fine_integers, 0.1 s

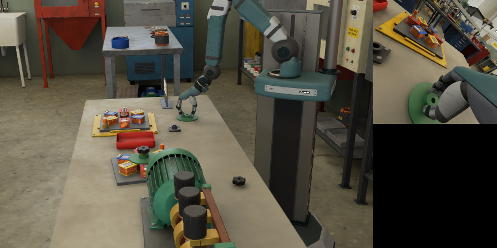R 105 -420 20, 0 0 -100, 7 -100 0, 26, tips 15 26 124, 21 66 125, 4 68 125. Base. Camera 1955 343 681, -87 -36 -33, -38 92 -1
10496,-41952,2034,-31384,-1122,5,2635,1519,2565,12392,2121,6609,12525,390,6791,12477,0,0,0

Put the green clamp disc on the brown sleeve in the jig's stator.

11139,-43273,4950,-31384,-1330,2,1135,1613,3733,12088,2043,5749,12255,397,6385,12371,6,0,2
